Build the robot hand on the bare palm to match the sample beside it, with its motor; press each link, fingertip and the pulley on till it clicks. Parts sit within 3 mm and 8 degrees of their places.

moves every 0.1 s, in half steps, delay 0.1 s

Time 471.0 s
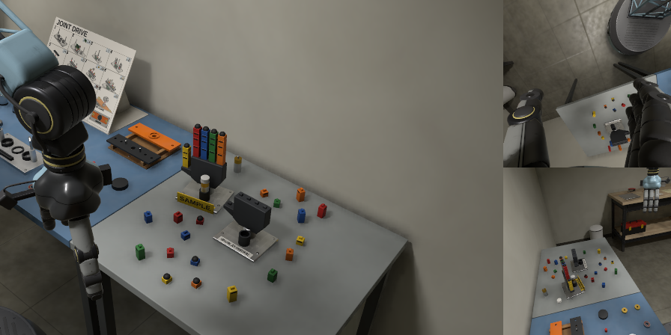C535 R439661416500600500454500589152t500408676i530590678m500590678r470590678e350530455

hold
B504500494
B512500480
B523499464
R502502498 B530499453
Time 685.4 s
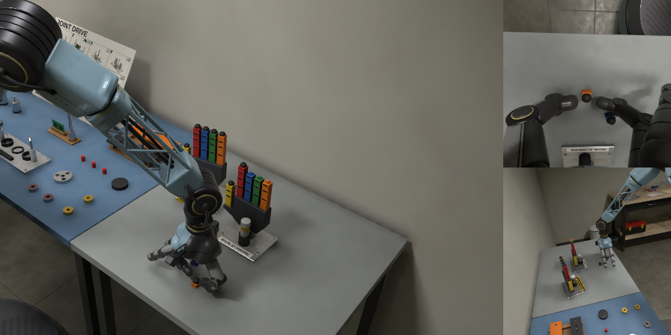C535 R485748480498600502423497564028t500473658i530624657m500525660r470625657e412592460

R500514500500500500500t500501500m500498500
R500506500t500505500m500495500
R500504500
Rm500495500
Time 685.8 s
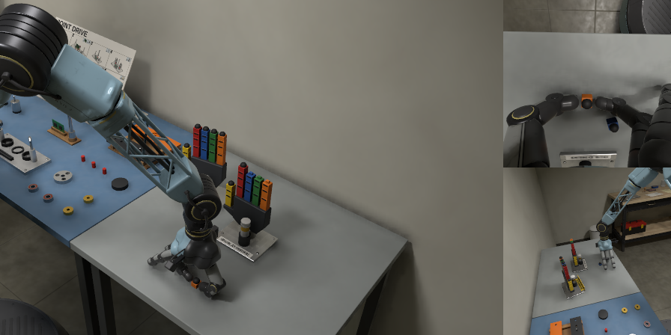C535 R485751480498600502423497564024t500475658i530624657m500522660r470625657e414594460

Rt500503500m500495500
R500500498t500503500m500495500
Rt500503500m500495500
Rt500501499m500496498
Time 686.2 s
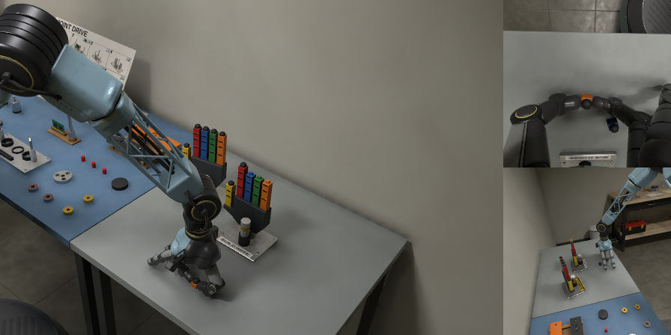C535 R485752480498600502423497564016t500479658i530624657m500517660r470625657e414594460

Rt500506496i500495504m500488493r500495505
R500498500t500511493i500493506m500480487r500493506
R500482500t500513492i500492506m500478486r500493506
R500460502500502500500t500514492i500492506m500478487r500490508
R506426506500506500500t500514493i500492506r500493505
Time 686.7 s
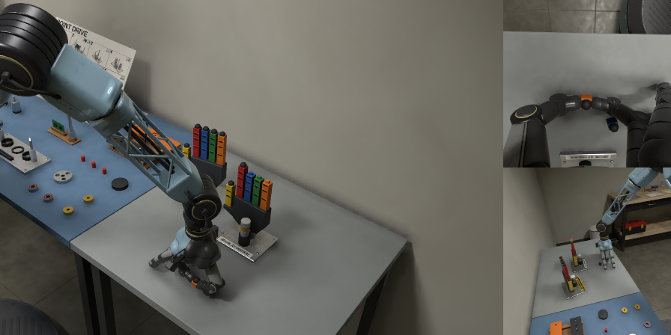C535 R485750480498600502423497564012t500480657i530618662m500515659r470617664e414593460

R512398512500512500500i500492505r500495503
R522382520500522500500i500492505
R530380528500532500500i500492505r500501499
R538382534500538502500i500492505
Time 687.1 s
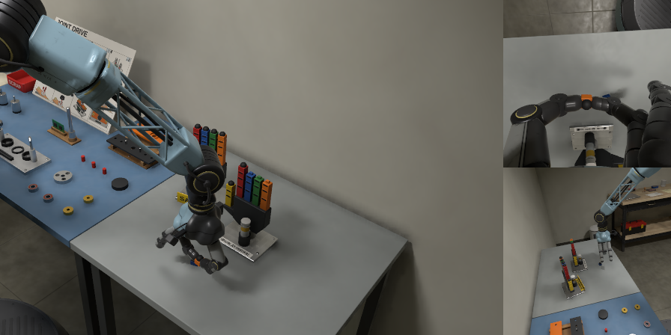C535 R487731482499600502430498571012t500481657i530608669m500515659r470605672e405584464

R540384538502542502500i500492505
R544388544502546502500i500492504
R548392546500550502500
R552398550500554502500
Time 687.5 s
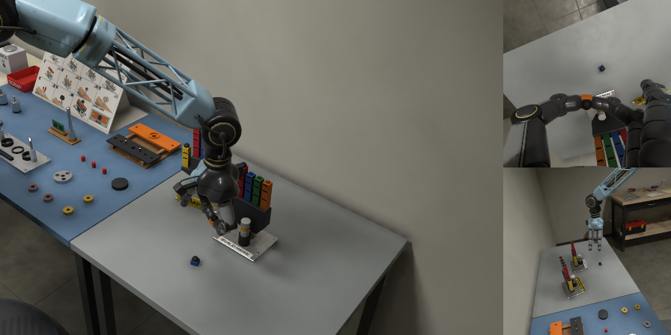C535 R496706490499600503454497589011t500481657i530599675m500515659r470603673e400576473

R554408552500556500500i500497501r500504497e510496538
R558422554500560500500e520506538
R562436558502564500500
R566456564502566500500
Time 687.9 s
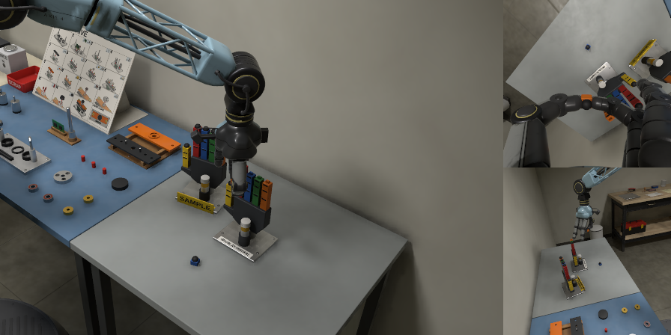C535 R507686501500600503494497600011t500481657i530595676m500515659r470602674e401575482

R566478564500568500500
R564508562500566500500
R560534556500560500500
R542562538500542500500
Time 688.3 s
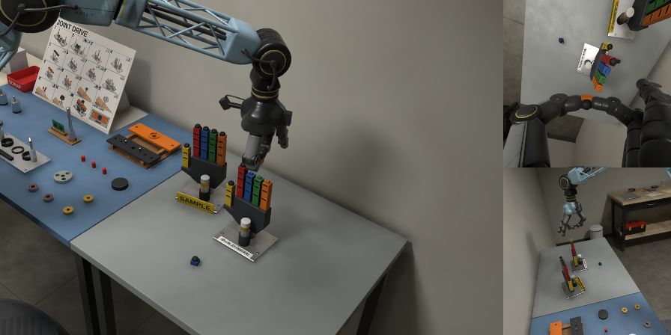C535 R521680514501600503543497590011t500481657i530594676m500515659r470601674e410581493

R522580522500524498500
R508566508500510498500
R502540502
R500520498
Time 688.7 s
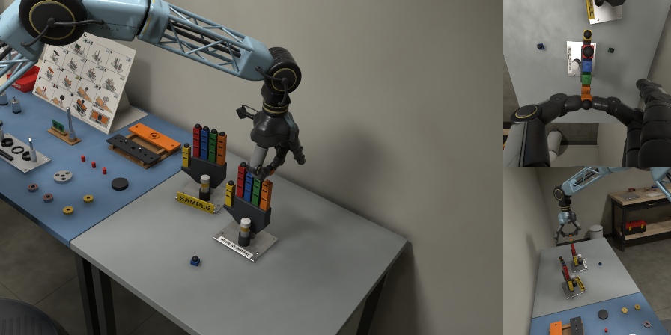C535 R527694520501600502562497579011t500481657i530594676m500515659r470601674e419588498

R498510498
hold
hold
R500500500
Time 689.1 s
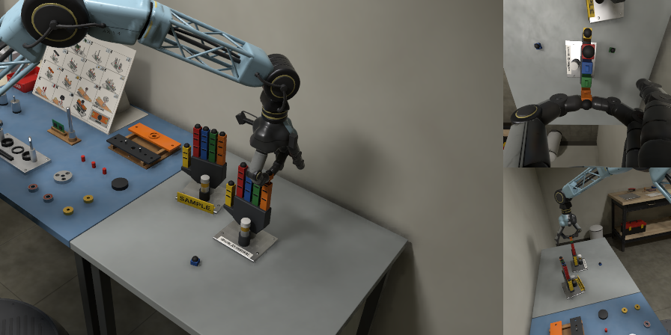C535 R527697520502600503561497579011t500481657i530594676m500515659r470601674e419588498

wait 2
R500502500
R498504500500500498500
R498506500
R498508500
R498512500
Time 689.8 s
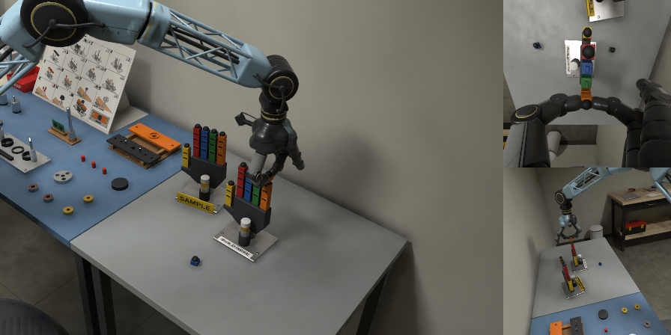C535 R527697520503600503561496579011t500481657i530594676m500515659r470601674e419588498

R500512500
R500512500
R500516500
R498520500
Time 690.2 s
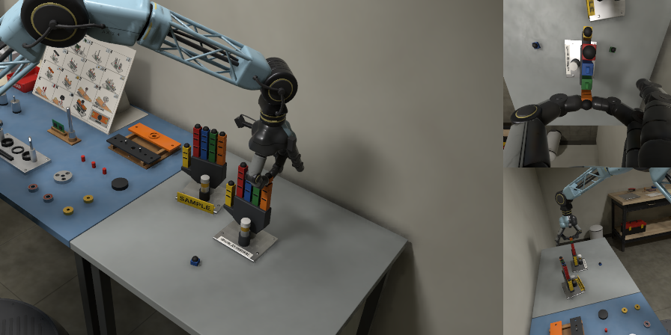C535 R527699520503600503561496579012t500481656i530594676m500515659r470601674e419588498

R498522500
R500524500
R500524500
R500500500
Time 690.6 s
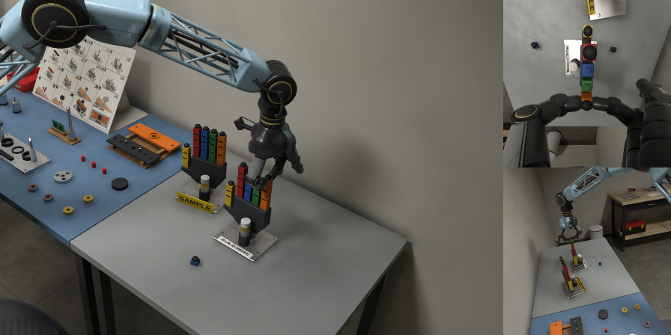C535 R527700520503600503561496579012t500481656i530594676m500516658r470601674e419589498

hold
hold
hold
hold
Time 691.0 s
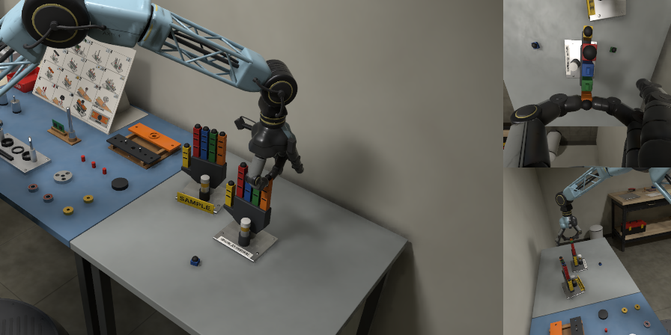C535 R527700520503600503561496579012t500481656i530594676m500515659r470601674e419589498

hold
R500498500
R500496500
hold
R498496500
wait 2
R500496500t500510495m500482491r500505497
Rt500503498m500493497r500502499
Rt500499500m500499500r500501500
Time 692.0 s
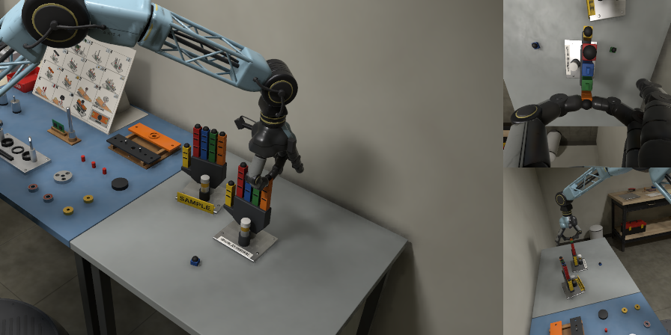C535 R527700520503600503561496579012t500481657i530594676m500516660r470602674e419589498

R500496500m500500499r500499500
Rt500500499m500500499
Rt500500499m500500499r500498501
Rt500497499i500506497m500503499r500502500
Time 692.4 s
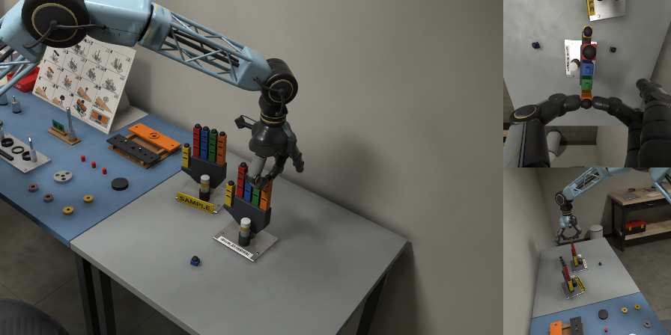C535 R527699520503600503561496579016t500479657i530594676m500517660r470601674e419589498

Rt500493501i500514493m500508500r500509495
Rt500492501i500517491m500509500r500514491
Rt500496501i500516490m500505501r500517488
R498498500500502500500t500501500i500516489m500500501r500512491
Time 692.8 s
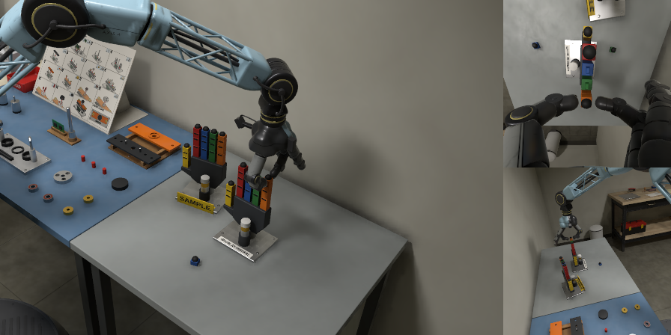C535 R527699520503600503561496579029t500473658i530608669m500525660r470610669e419588498

R498484502t500501500i500513490m500500501r500506495
R500470504500506500500i500509493m500500499r500505496
R500460516500522500500t500499500m500501499r500506494
R498462528500540500500i500504497
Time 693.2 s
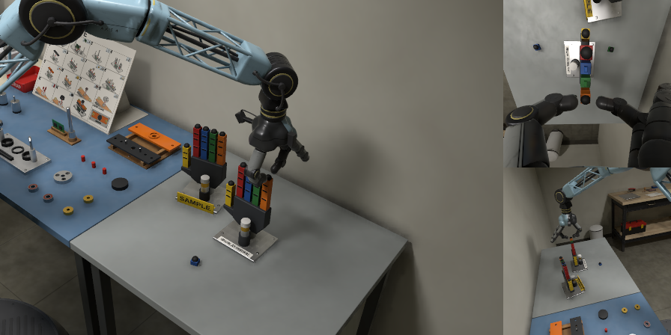C535 R527695521503600503565496576028t500473657i530622660m500525660r470620661e418587498

R498470540500554500500i500502498r500503497
R498482544500562502500r500505496
R500490546500564502500i500501499
R498494548500564502500i500503497
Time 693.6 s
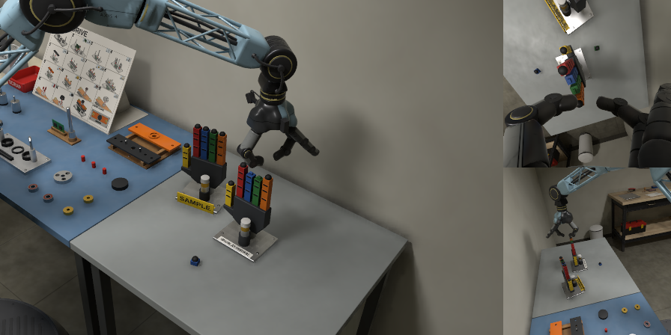C535 R526689529503600501590497544030t500473657i530622659m500525660r470622659e416585506

R498498546500564500500r500501499
R498502546500564500500i500503497
R498506546500564500500i500503497
R498512546500564500500
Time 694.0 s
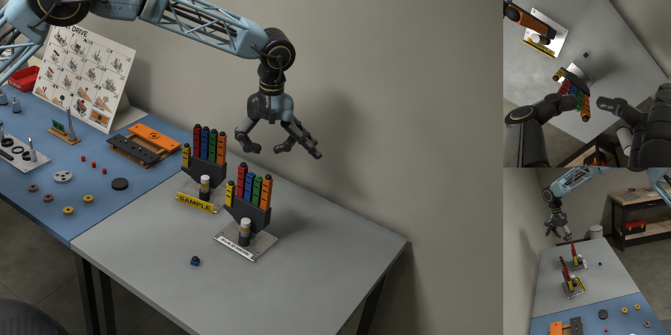C535 R526689539503600500600497497030t500473657i530622659m500525660r470625657e416586516

R498524546500564500500
R498538544500562500500
R500566538500554500500
R500594530500542500500
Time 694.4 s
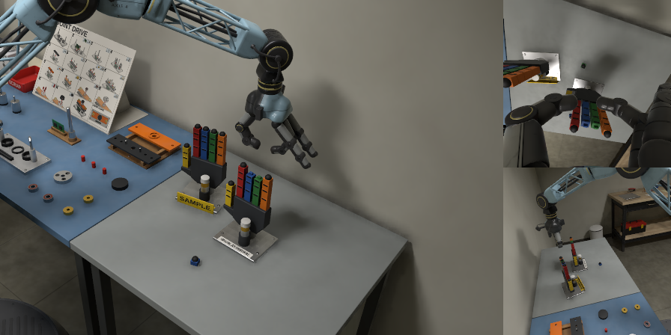C535 R526696548502600499588497452030t500473657i530622659m500525660r470625657e417589525

R500616518500526500500
R498620510500512500500
R498618502502504498500
R498618500
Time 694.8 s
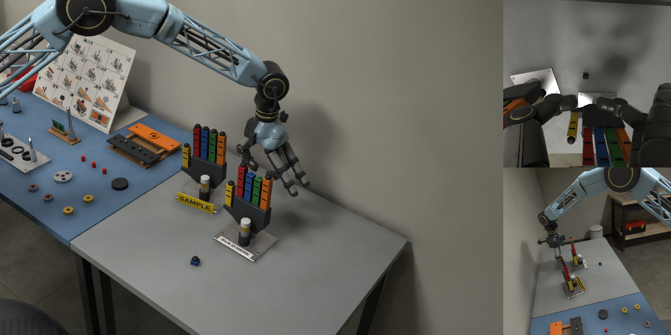C535 R525720552501600498578498437030t500473657i530622659m500525660r470625657e423598532

R500606500500500498500
R500590502
R498562500
R498538500
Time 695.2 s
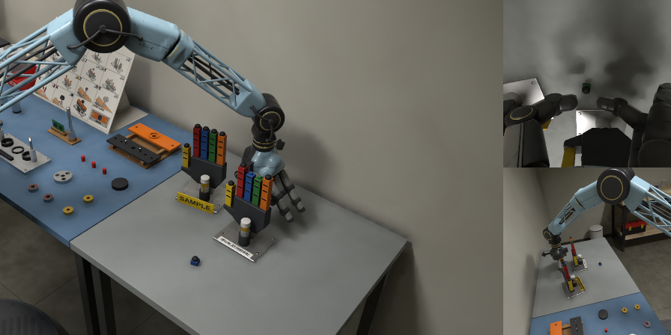C535 R525741552501600498578498437030t500473657i530622659m500525660r470625657e430608534

R498516500
hold
hold
hold
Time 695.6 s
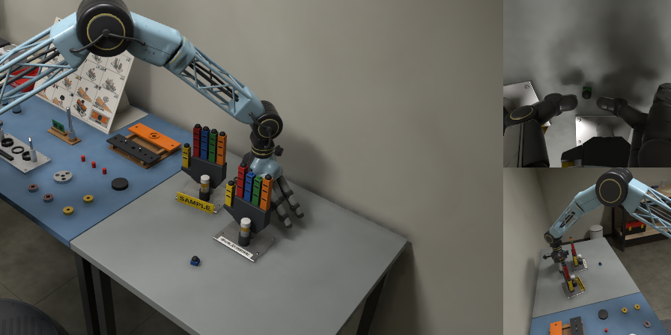C535 R525745552502600498578497437030t500473657i530622659m500525660r470625657e431610534

hold
R502506500e506504492
R502514500
R502526498
R500530498
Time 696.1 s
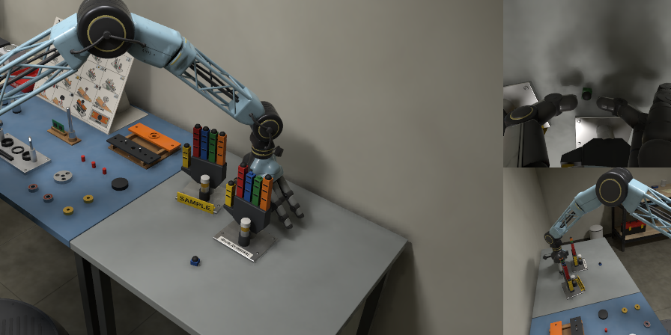C535 R526746552502600498578497437030t500473657i530622659m500525660r470625657e432611534

R498526498
R500516500t500501500i500503498m500499500
R500508500t500505500m500495500
R500504500
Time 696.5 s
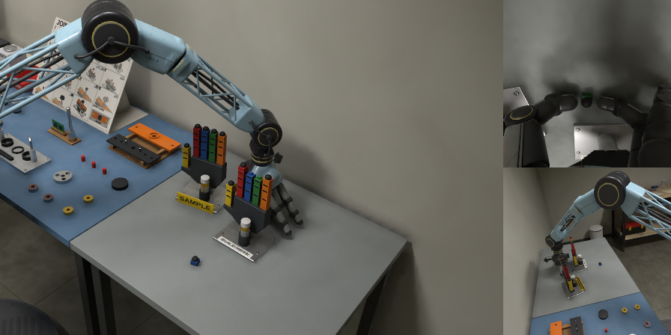C535 R526751552502600498578497437030t500473657i530623659m500525660r470625657e433613534

Rm500495500
Rt500503500m500495500
Rm500495500
Rt500503500m500495500
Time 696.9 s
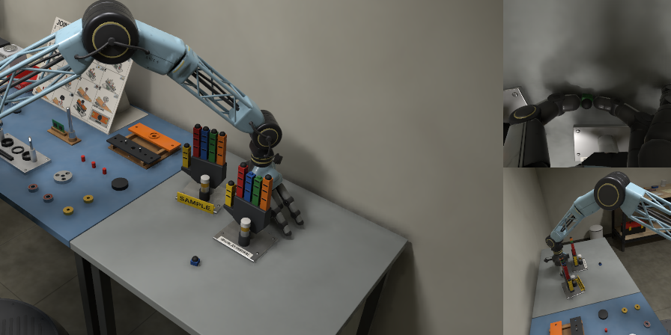C535 R526752552502600498578497437019t500477657i530624657m500520660r470625657e433614534

Rt500503500m500495500
Rt500501499i500499501m500496498r500499501
R500498500t500507496i500494505m500488493r500496504
R500482500t500512493i500493506m500480487r500493506
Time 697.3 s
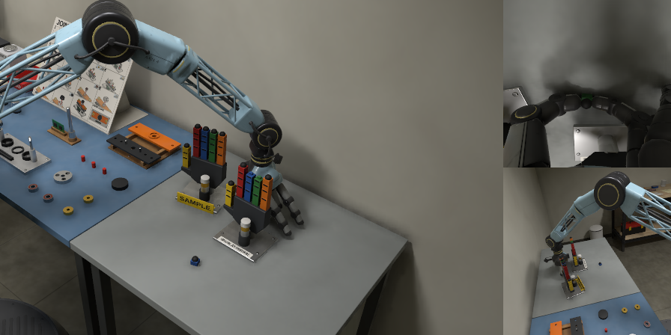C535 R526752552502600498578497437015t500478658i530624657m500516660r470624657e433614534

R500460500t500513492i500492506m500479486r500491507
R500424500t500514493i500492506m500478487r500490507
R500394498t500514493i500492506r500493505
R500374498500496502500i500492505
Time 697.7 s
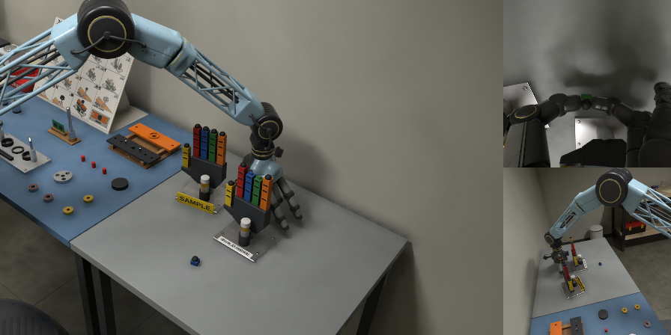C535 R526743552502600498578497437012t500480656i530616664m500515659r470611668e431609533

R500370494500490502500i500492505r500501499
R500374486500478502500i500492505
R496378478500464500500i500492505
R496392468500448500500i500492505
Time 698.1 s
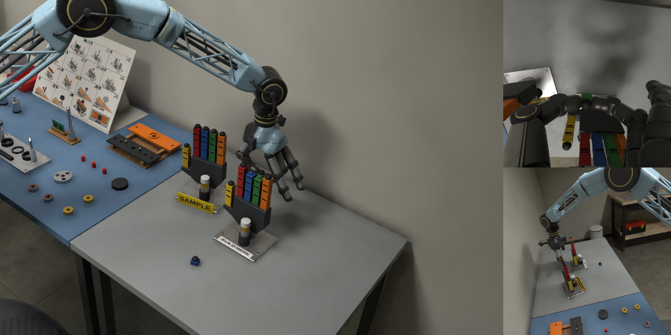C535 R525716550502600499583497444012t500480657i530606670m500515659r470604673e423596529

R494408462500436502500i500492504r500504497
R494428458500432502500
R494442458498432500500
R494456458498430500500i500497501
